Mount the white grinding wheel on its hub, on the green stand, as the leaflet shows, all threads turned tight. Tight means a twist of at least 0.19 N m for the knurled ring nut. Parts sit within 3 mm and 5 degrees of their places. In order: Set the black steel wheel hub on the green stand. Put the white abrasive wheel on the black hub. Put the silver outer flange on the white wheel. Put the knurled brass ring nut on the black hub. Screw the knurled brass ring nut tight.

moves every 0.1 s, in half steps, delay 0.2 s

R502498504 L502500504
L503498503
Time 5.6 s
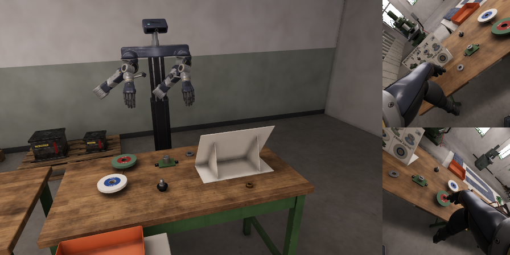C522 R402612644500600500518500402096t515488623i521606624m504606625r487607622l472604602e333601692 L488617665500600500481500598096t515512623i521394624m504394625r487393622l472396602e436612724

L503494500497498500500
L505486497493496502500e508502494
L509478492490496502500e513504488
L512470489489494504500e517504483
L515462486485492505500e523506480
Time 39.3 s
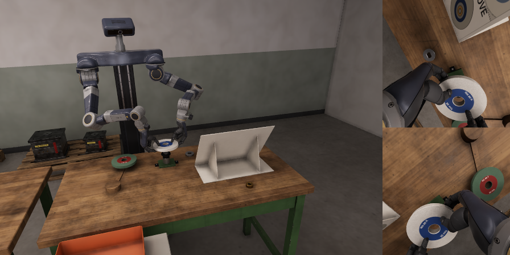C522 R446658573567564538445577469016t515533623i524565625m506564625r490543556l478541551e355619586 L470658587433564462445423468016t514467623i523435625m506435625r490458556l478458551e504602675

hold
L496500502
Lt502474489r499499500
L494498500
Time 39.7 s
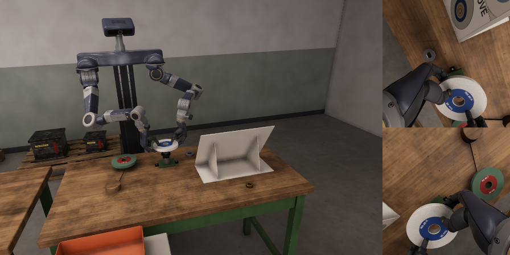C522 R447658574567564538444577469016t515533623i524565625m506564625r490543556l478541551e355619586 L470658587433564462445423468016t514467623i523435625m506435625r490458556l478458551e504602675

hold
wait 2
R497500503 L496502502
R496506502 L496506502
R497510500 L496510502
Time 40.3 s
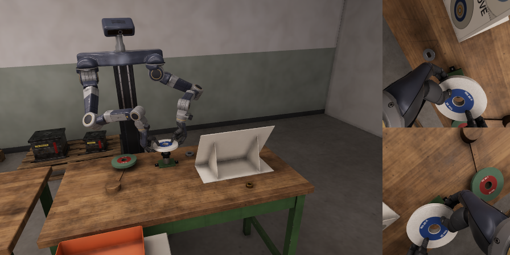C522 R446658574567564538444577469016t515533623i524565625m506564625r490543556l478541551e355619586 L470658587433564462445423468016t514467623i523435625m506435625r490457556l478458551e504603675

R497510500 L496510502
R496508502 L496510502
R496508502 L496510502
R497508503 L496508502
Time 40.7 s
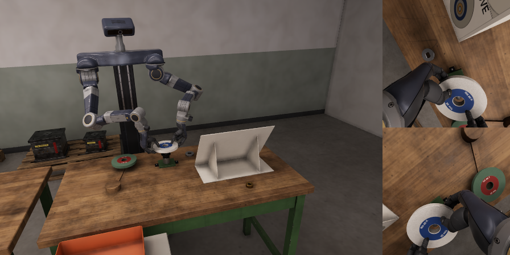C522 R446660573567564538444577469016t515533623i524565625m506564625r490543556l478541551e354620587 L470660587433564462445423468016t514467623i523435625m506435625r490457556l478458551e503604675

R497508503 L496508502
R499508502 L496508502
R499508502 L496508502
R497508503 L497508503
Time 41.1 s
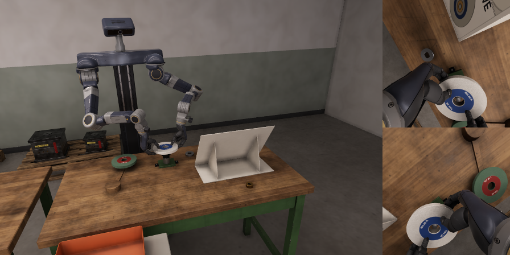C522 R446663573567564538444577469016t515533623i524565625m506564625r490543556l478541551e354621587 L470663587433564462445423468016t514467623i523435625m506435625r490457556l478458551e503605675

R497508503 L496510502
R499508502 L496510502
R499508502 L496508502
R497508503t505525490 L496508502
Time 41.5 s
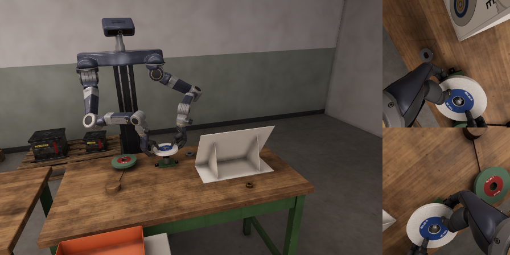C522 R446665573567564538444577469016t515533623i524565625m506564625r490543556l478541551e354621588 L470665587433564462445423468016t514467623i523435625m506435625r490457556l478458551e502606675

R497508503 L496508502
R497508503 L499508502
R499508502 L499510502
R499508502 L497508500
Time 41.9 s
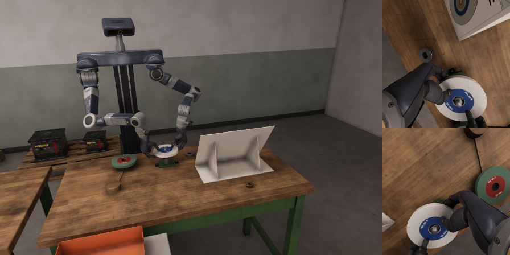C522 R446668573567564538444577469016t515533623i524565625m506564625r490543556l478541551e354622589 L470668587433564462445423468016t514467623i523435625m505435625r490457556l478458551e501607675

R499506502 L497506500
R499502502 L497504503
L497502503e505496494
Le505496494
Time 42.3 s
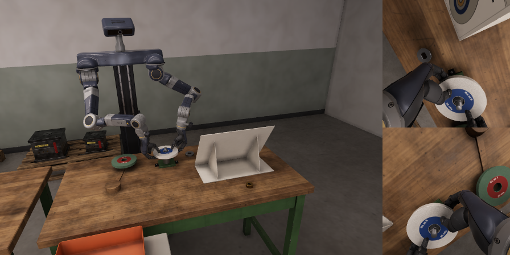C522 R446669573567564538444577469016t515533623i524565625m506564625r490543556l478541551e354622589 L470669587433564462445423468016t514467623i523435625m505436625r490457556l478458551e501607675

hold
R497498500 L499498502
hold
hold
hold
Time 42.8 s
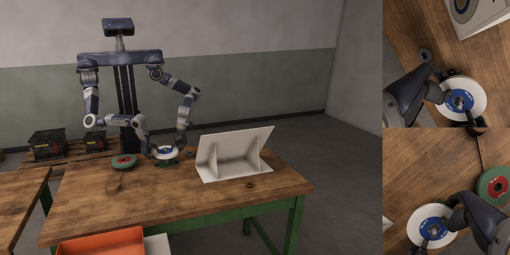C522 R446669573567564538444577469016t515533623i524565625m506564625r490543556l478541551e354622589 L470669587433564462445423468016t514467623i523435625m505436625r490457556l478458551e501607675

R497498500499500502500
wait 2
L499498502t501475489i499515495
R499498502500500500500t503523491i498486495m500486492 L499498502500500500500t501477491i499514496m500513493
Rt501511497i499493498m500493497 Lt500489497i500506499m500506498
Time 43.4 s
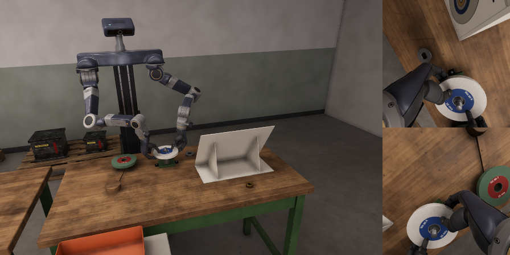C522 R446669573567563538445577469016t515533623i524565625m506564625r490543556l478541551e354622589 L470669587433564462445423468016t514467623i523435625m505436625r490457556l478458551e501607675

Rt500499500i500501500m500501500 Lt500501500i499500500m500499500
Rt500498500i500502500m499502500 Lt500502500i499498500m500498500
Rt500497500i500502500m500503500 Lt500503500i499498500m500497500
Rt500496500i500503500m500503500 Lt500503500i500497500m500497500
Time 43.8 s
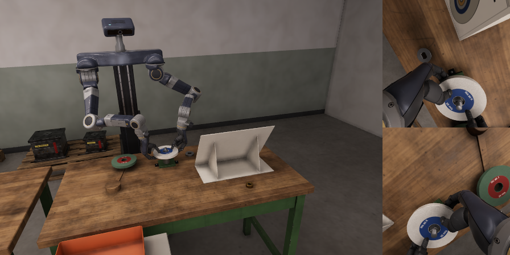C522 R446669573568563539445578469019t515532623i524567625m506566625r490543556l478541551e354623589 L470669587433563461446422468019t514469623i523433625m506434625r490457556l478458551e501607675

R496500502499500502500t500488501i500509500m500509500r500499502l500499502 Lt500512501i501490500m500491500r500501502l500501501
Rt500487501i500511500m500509500r500498506l500498505 Lt501513501i501489500r500500504l501502505
Rt500490501i500506500r500499505 Lt501510501i501494500r500501504l501501504
Ri500501500m501502500r500499503 Lr500502506l501502504
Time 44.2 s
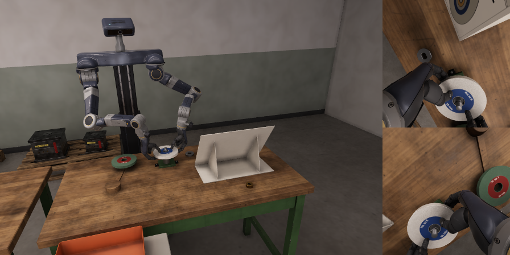C522 R446669573567564538445577469033t515524624i524573625m506572625r490542557l478541552e354622589 L470669587433564462445423468033t514476624i523427625m506428625r490458557l478459551e501607675

Rr500500502l501499503 Li500502500m501499500l501501505
Rr500500502 Lr500500503
Rr500500502l501499502 Lr500500502
Rr500500502l500500502 Lr500500502
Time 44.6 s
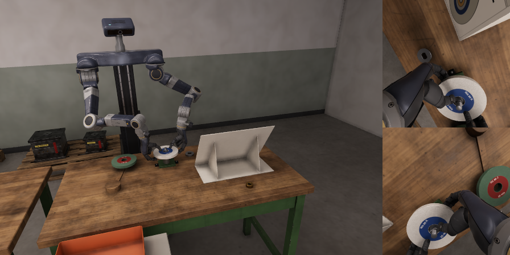C522 R446670573567564538444577469044t515517624i524577625m506576625r490541562l478539557e354622589 L470669587433564462445423468044t515483624i524423625m506424625r490460563l479461558e501607675

Rr500500502
R486496495499500502500r500500502 L508500509
R471496488 L525500520
R465484482r500499501 L536484523
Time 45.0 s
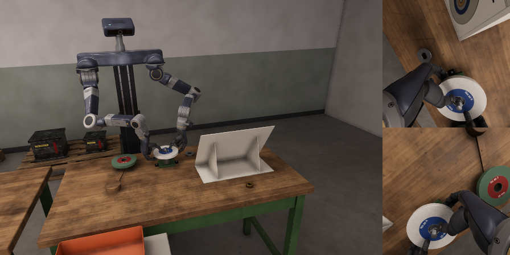C522 R445669573567564538444577469044t515517624i524577625m507576625r490541565l478538559e353623589 L471669588433564462445423468044t515483624i524424625m507424625r490459566l479461559e501607676

R466468484 L533462521t500502500i500498500m500498500
R472444481 L525444520501506496500t500510500i500490500m500490500
R477424477500502500500 L524432518504514490500t500512500i500488500m500488500e527452500
R489422461500508500500 L521452516508520485500
